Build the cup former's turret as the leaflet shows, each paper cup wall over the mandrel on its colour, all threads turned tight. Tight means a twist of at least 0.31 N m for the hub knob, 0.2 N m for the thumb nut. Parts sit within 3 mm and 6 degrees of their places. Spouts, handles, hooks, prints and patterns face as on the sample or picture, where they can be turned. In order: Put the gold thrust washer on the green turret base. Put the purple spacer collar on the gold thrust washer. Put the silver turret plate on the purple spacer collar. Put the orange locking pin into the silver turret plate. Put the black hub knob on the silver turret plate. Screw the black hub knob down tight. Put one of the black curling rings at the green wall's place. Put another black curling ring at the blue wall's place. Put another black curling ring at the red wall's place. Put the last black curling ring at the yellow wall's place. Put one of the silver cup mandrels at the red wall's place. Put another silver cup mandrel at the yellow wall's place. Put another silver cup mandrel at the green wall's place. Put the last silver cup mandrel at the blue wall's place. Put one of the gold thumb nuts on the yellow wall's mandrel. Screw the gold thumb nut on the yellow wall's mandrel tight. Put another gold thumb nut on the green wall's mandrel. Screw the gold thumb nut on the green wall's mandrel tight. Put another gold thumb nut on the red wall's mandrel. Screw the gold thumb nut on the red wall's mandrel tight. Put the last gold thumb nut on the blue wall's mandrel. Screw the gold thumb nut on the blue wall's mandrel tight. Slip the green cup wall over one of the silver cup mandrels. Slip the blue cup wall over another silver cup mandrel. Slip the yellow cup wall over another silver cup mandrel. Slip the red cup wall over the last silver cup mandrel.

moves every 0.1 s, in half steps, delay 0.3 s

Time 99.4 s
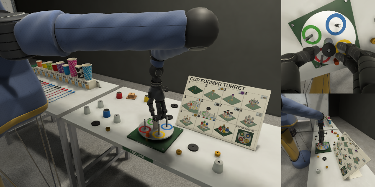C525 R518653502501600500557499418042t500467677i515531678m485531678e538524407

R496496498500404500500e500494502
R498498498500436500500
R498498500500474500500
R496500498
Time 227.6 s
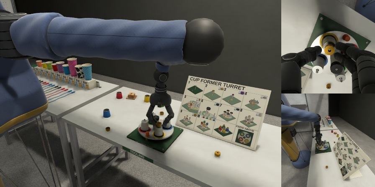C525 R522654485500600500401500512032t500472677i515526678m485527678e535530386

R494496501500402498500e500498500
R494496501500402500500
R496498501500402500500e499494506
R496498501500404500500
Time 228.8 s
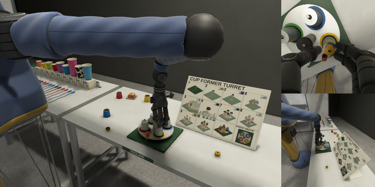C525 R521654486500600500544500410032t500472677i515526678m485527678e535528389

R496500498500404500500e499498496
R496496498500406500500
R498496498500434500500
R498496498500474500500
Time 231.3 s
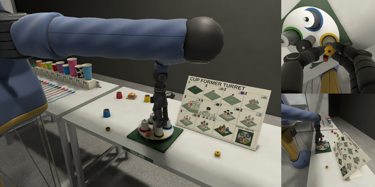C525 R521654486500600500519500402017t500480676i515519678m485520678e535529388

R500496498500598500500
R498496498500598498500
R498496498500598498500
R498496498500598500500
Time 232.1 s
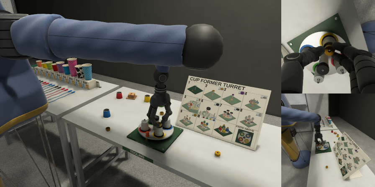C525 R522655485500600500405500468017t500480676i515519678m485520678e535534386

R496498498500602498500
R496498498500600500500
R496496498500600500500e500498498
R494496499500598500500
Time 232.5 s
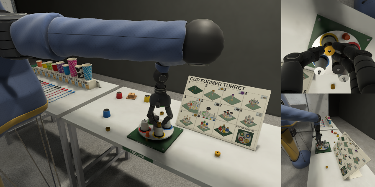C525 R522655485500600500408500538017t500480676i515519678m485520678e535531386

R494496499500598500500
R496496500500598500500
R496496500500598500500
R494496499500598500500e500500500
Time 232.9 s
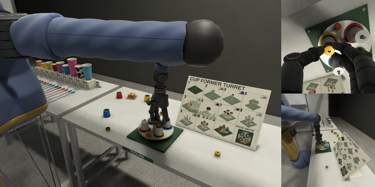C525 R521655484500600500456500590017t500480676i515519678m485520678e535531386

R494496499500598500500
R496496501500598498500
R496498501500600500500
R496498501500598500500e500504500
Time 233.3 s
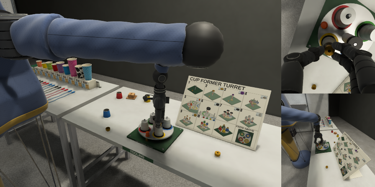C525 R521655484500600500527500596017t500480676i515519678m485520678e535532385

R496496501500594500500
R496496501500562500500
R496498500500524500500
Rt500509497i500495498m500491497
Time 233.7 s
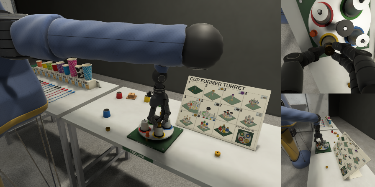C525 R521655485500600500584500555017t500480676i515519678m485520678e535533385

Rt500507498i500497499m500493498
Rt500506498m500494498
R498496500500498500500t500502499i500499499m500498499
R498496500500496500500t500499500i500501500m500501500
R498494498500488500500t500498500i500502500m500502500
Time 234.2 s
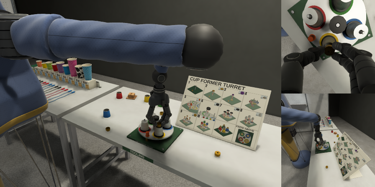C525 R520655485500600500593500538017t500480677i515519678m485520678e535533385

R498492498500478500500t500497500i500503500m500503500
R498494498500452500500t500496500i500504500m500504500e500492500
R498494498500422500500t500495500i500505500m500504500
R500494500500406500500i500503500
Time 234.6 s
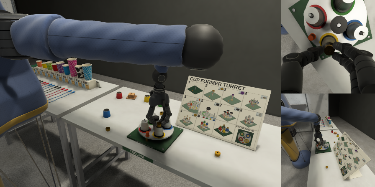C525 R521654485500600500590500544021t500478677i515521678m485522678e535533385

R500498498500404500500
R500498498500404500500
R500496498500402498500e500494500
R500496500500402498500
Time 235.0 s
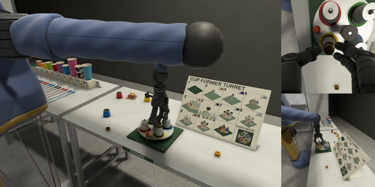C525 R521654485500600500552500585031t500473677i515525678m485526678e535532385

R500496500500402500500
R500498500500402500500
R500496500500404500500e500494498
R500496502500402500500
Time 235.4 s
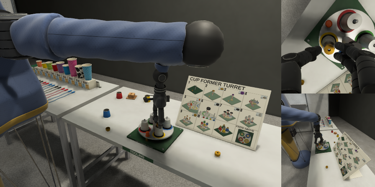C525 R522654485500600500484500599031t500472677i515525678m485526678e535531385

R500496502500402500500
R498498502500404500500
R498496502500404500500e501494504
R498496502500404498500
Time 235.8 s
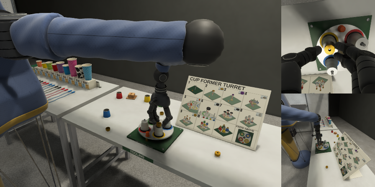C525 R522654485500600500423500564031t500472677i515525678m485526678e535531385

R496496503500402498500
R496498503500404500500e501498504
R496496503500402500500
R496496503500402500500
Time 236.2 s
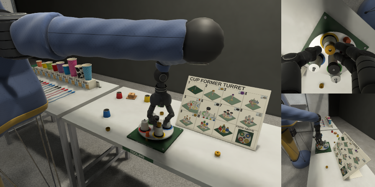C525 R522654485500600500400500498031t500472677i515525678m485526678e535530386

R494498501500404500500e500496500
R496498501500404500500
R494496499500404500500
R494496499500404500500e500496498
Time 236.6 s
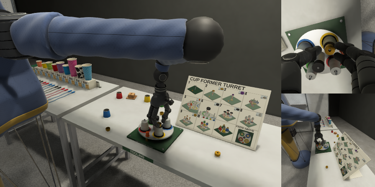C525 R522654486500600500427500432031t500472677i515525678m485526678e535529387

R494498499500404500500
R494498499500402500500
R494498497500402500500e500498496
R494498497500402500500
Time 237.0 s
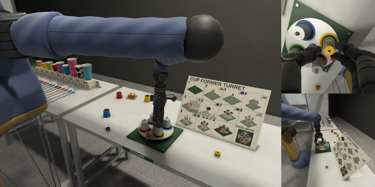C525 R522654486500600500489500401031t500472677i515525678m485526678e535528388

R494498499500404500500
R494500497500404500500
R496496498500404500500e499494496
R497496496500402500500
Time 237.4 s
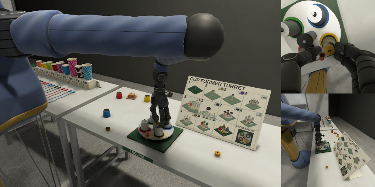C525 R521654486500600500557500418031t500472677i515525678m485526678e535527388

R498496498500404500500e500492498
R498498498500432500500
R496498500500470500500
hold
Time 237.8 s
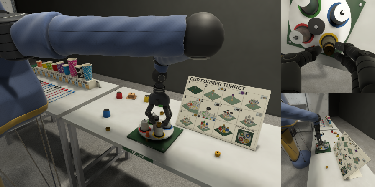C525 R520654485500600500597500475031t500472677i515525678m485526678e535527388

hold
Rt500502500i500499501m500497500
R498496500500502500500t500506500i500496501m500494500
R498496500500504500500i500495500
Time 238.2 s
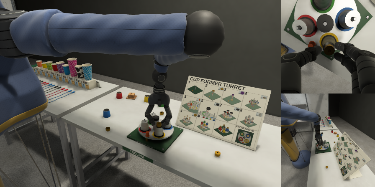C525 R520655485500600500600500497031t500472677i515525678m485526678e535526389

R498498500500506500500t500506500i500494500m500494500
R496498500500514500500t500506500i500494500m500494500
R496496501500526500500t500500499i500498500m500494500
R498498502500554498500t500511495i500491496m500491496
R498498502500582498500t500523490i500482493m500482492
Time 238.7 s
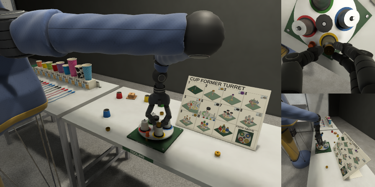C525 R521655485500600500600500494021t500478677i515521678m485520679e535526389

R498496504500596500500t500532484i500476489m500476488e500504496
R498496502502596500500i500478490
R500496502500596498500i500478490m500475489
R500496502500598500500e500504498
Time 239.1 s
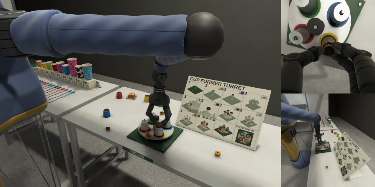C525 R521655486500600500591500458017t500479676i515518678m485518678e535527389

R500496502500598500500
R500496502500598500500
R500496500500598498500e500504496
R500496500500598498500
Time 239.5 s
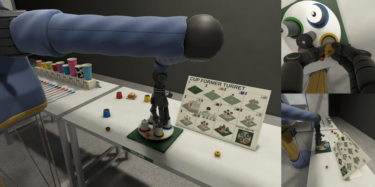C525 R521655486500600500540500409015t500481676i515518677m485518678e535528389

R500494500500598498500
R500496500502598500500
R500496500502598500500e499502494
R500496498500598500500
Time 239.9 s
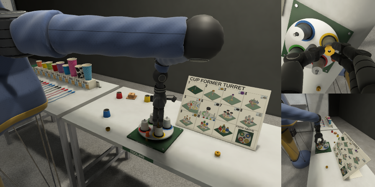C525 R522655486500600500470500405015t500481676i515518677m485518678e535529388

R500496500500598498500
R498496500500598498500
R498496498500598500500e499504494
R498496498500598500500
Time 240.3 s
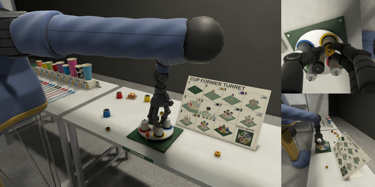C525 R522655486500600500415500448015t500481676i515518677m485518678e535529387

R498496498500600498500
R498496498500598498500e499504494
R498496500500598500500
R496496500500596500500
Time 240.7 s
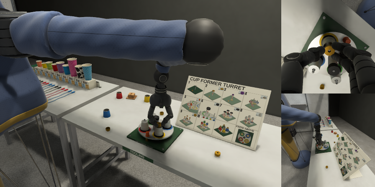C525 R522655485500600500402500518015t500481676i515518677m485518678e535531386

R496496500500598500500e499504496
R496496500500598500500
R496496500500598500500
R496496500498598498500e500504496
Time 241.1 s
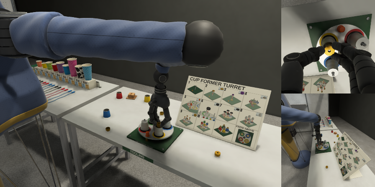C525 R522655485500600500438500578015t500481676i515518677m485518678e535532385

R496496500498596500500
R496496501500596500500
R496496501500598500500e500500500
R496496501500600500500
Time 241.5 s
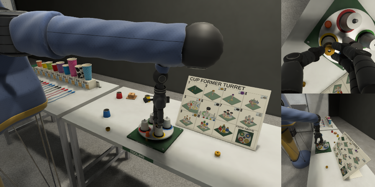C525 R521655484500600500505500600015t500481676i515518677m485518678e535532385

R496496501500598500500
R496496501500588500500
R498496502500554500500
R498496500500520500500
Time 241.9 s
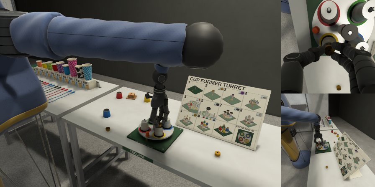C525 R521655485500600500570500572015t500481676i515517677m485518678e535533385

hold
hold
R498496500500496500500t500521491i500485494m500481492
R496494500500494500500t500506498i500495499m500494498
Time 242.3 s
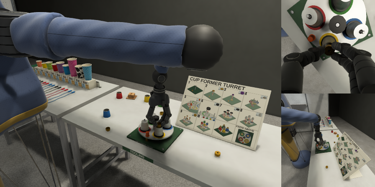C525 R521655485500600500593500537015t500481676i515518677m485518678e535534385

R496492500500488500500t500499500i500501500m500501500
R496492500500476500500t500498500i500502500m500502500
R496492500500448500500t500497499i500503499m500503499e500494500
R496492498500420500500t500497499i500504499m500505499e500490500
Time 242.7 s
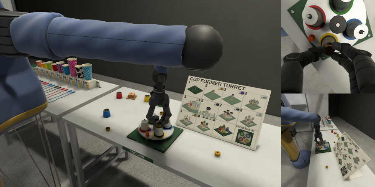C525 R521655485500600500592500539016t500480676i515518678m485519678e535534385

R498494498500404500500t500495500i500505500m500507500e500490500
R498496498500402500500m500506500
R500498498500404500500m500503501
R500498498500404500500m500500501
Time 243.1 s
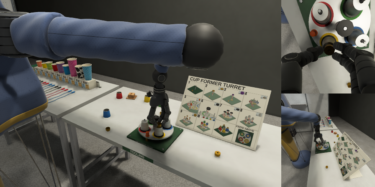C525 R521654485500600500572500569023t500477676i515522677m485522678e535533385

R500496500500404500500m500499500
R500496500500402500500e500498500
R500496500500402498500
R500496500500402498500e500496500
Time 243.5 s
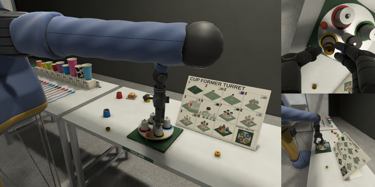C525 R521654484500600500510500600031t500473676i515526678m485528679e535532385

R498498500500402500500
R500496502500404500500
R498496502500404500500e501494506
R498496504500402500500
